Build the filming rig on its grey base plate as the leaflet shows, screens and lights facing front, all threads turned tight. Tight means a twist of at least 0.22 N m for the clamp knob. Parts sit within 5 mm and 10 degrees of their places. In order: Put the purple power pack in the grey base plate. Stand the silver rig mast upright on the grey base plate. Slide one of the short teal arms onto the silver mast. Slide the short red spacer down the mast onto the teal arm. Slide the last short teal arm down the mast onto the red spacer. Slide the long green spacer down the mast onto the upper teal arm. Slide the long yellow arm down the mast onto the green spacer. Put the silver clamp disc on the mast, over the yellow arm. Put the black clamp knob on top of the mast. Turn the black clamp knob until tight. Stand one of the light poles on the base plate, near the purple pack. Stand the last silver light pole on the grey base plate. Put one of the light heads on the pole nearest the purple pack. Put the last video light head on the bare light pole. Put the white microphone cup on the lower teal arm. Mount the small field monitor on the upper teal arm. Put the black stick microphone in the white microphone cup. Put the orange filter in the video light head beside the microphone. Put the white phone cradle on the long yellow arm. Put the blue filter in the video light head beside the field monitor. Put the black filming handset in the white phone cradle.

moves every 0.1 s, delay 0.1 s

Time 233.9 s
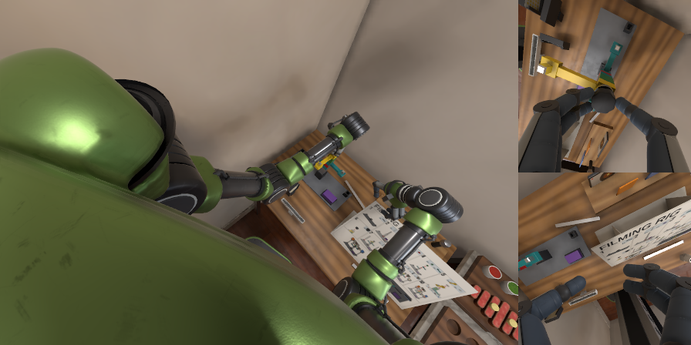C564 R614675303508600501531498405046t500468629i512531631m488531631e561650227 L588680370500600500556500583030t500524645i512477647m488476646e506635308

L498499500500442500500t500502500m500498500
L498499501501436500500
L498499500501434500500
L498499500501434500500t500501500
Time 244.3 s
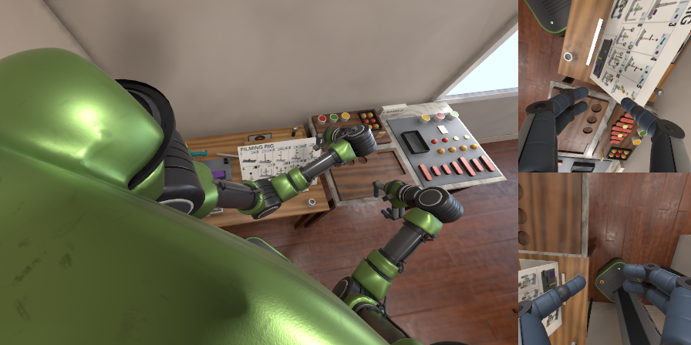C564 R614675303508600501531498405046t500468629i512531631m488531631e561650227 L564667357497599512461488591046t500532645i512469647m488469647e498642297

L475560484501507501500
L474562483501507500500
L474563483501507500500
L474563483501507500500
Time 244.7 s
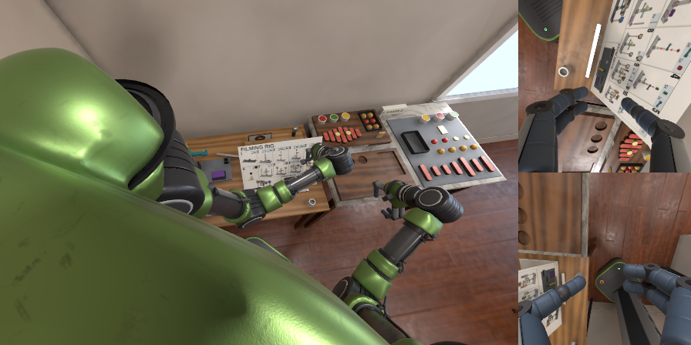C564 R615675303508600501531498405046t500468629i512531631m488531631e561650227 L556689352496599513468486594047t500533646i512469647m488469647e486648291

L474563484501507501500
L474563484501507501500
L474562484502507500500
L475559484502507500500
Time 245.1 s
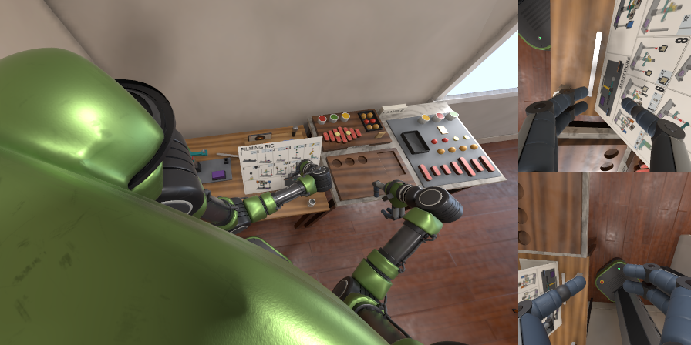C564 R615675304508600501531498405046t500468629i512531631m488531631e561650227 L547711346496599515476485596047t500533645i512469647m488469647e475651286

L477555485501507500500
L481546487501506500500
L485535490
L490522494501503500500
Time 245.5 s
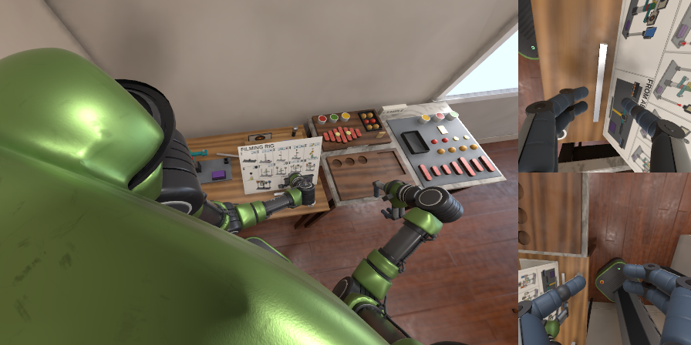C564 R615675304508600501531498405046t500468629i512531631m488531631e562650227 L540731341497599517484483597047t500533645i512469647m488469647e468652282

L495512496
L497505498500501500500
hold
hold
